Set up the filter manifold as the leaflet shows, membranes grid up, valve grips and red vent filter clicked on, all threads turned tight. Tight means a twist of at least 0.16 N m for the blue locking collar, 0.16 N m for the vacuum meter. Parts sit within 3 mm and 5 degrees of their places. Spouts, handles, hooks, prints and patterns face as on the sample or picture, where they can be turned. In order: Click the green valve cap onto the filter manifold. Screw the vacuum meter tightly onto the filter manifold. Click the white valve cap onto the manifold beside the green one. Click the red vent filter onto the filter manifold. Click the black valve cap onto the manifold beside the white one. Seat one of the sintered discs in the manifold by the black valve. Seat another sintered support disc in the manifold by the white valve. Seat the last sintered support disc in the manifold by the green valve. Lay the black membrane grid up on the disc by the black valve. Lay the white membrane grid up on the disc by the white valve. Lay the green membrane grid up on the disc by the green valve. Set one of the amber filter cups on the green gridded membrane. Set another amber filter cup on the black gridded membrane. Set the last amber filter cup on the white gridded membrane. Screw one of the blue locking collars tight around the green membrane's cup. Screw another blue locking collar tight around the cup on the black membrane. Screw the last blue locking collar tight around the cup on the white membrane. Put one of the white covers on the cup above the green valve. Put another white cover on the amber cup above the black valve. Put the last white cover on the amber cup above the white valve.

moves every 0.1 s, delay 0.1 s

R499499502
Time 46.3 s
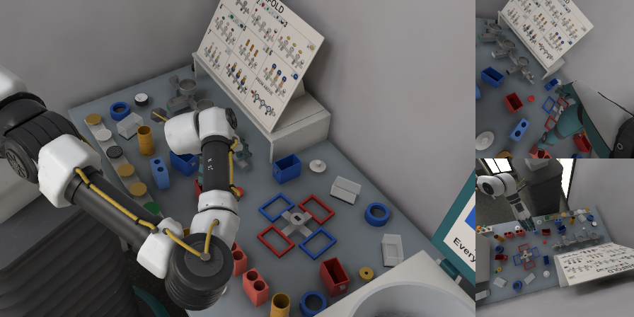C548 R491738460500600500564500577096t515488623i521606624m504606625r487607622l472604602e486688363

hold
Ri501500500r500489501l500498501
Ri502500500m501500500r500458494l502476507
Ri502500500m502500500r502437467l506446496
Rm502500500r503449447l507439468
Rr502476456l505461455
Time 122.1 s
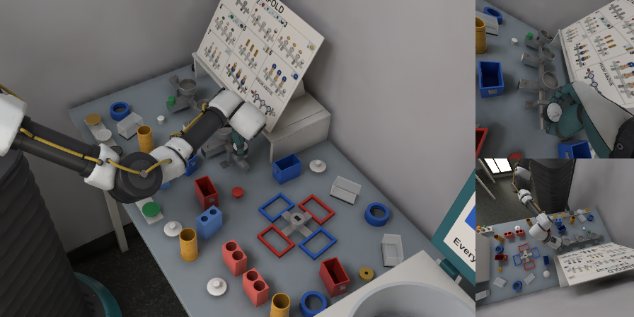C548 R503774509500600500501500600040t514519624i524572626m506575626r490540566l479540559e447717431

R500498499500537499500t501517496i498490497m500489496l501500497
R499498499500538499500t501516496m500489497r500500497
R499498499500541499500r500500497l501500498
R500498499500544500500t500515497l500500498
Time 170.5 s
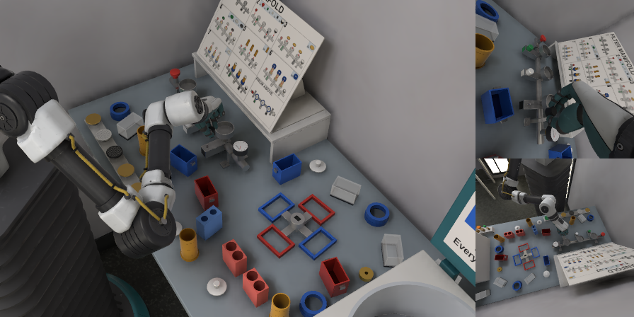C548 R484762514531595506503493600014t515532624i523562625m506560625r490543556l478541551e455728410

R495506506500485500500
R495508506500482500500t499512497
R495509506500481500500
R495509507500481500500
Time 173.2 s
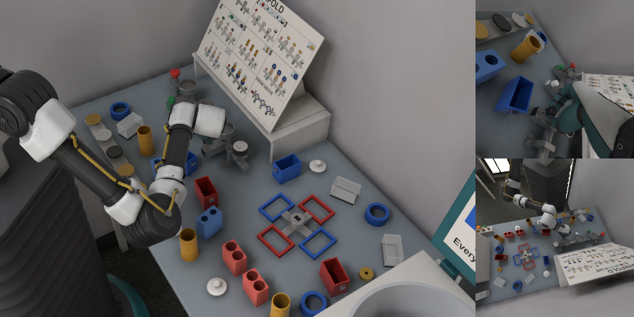C548 R480776520523595521448494585014t514532624i523562625m506561625r490543556l478541551e457729415

R500504499501500505500
R500504500501500504500
R499504500
R499504500
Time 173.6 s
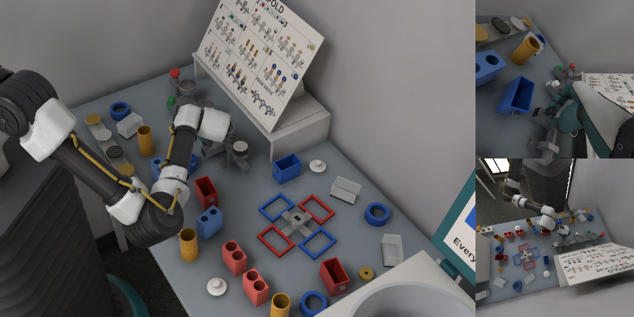C548 R480778520518596523449489585014t514532624i523562625m506561625r490543556l478541551e458727415

R499504500
R499504501
R499504501
R498505500
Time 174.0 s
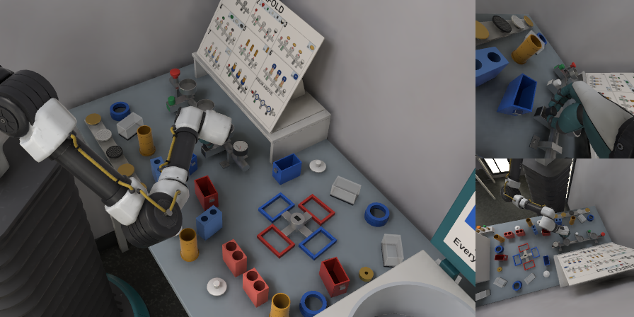C548 R480780520517596523449489585014t514532624i523562625m506561625r490543556l478541551e457729416

R498503500
R498501500
Rt503514496i499493498m500493497
Rt503516496i499492498m500492497
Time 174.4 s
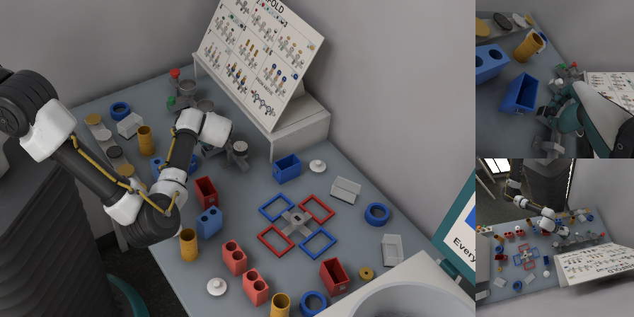C548 R480782520517596523449489585014t514532624i523562625m506561625r490543556l478541551e456729416

Rt503517495
Rt501508498i499496499m500496499
R499499500t500500499i500501500m500501500
R499497500499500501500t500498500i500503500m500502500
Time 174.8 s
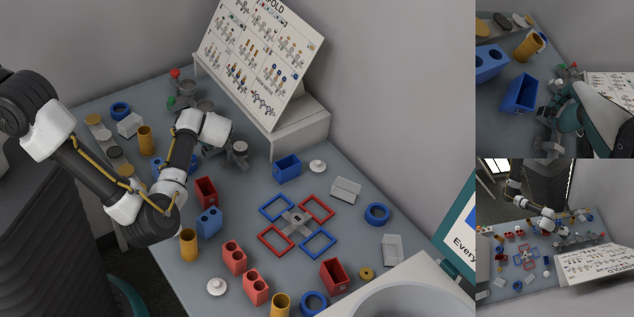C548 R480782520517596523449489585014t513532624i523561625m506561626r490543556l478541551e456730416

R499493501497500502500t500496500i500504500m500504500
R499490502495501504500
R500490503492501506500
R500492502489501508500t501499500m500503500r500498502l500499502
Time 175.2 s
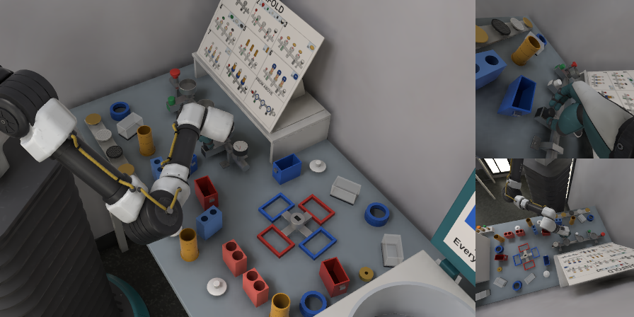C548 R480780520513597518450491586022t513528624i523565625m506565626r490543556l478541551e457729418

R500493503488500509500r500498506l501498505
R500494503490500508500t501499500i500501500r500500505l500499504
R500494502493500506500r500500503
R499496501496500503500r500500502l500500502
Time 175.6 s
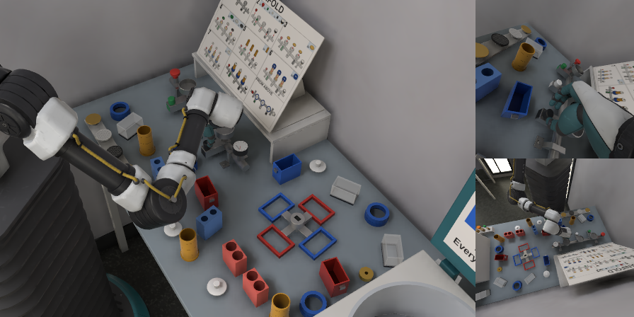C548 R480778520502600503451498587024t514527624i523566625m506567626r490541561l478540555e459730427

R499497500498500501500t501500500r500500502
Rr500500502
Rr500500502l501500502
Rr500500502
Rt500504500i500496500m501494499r500499503l501499502
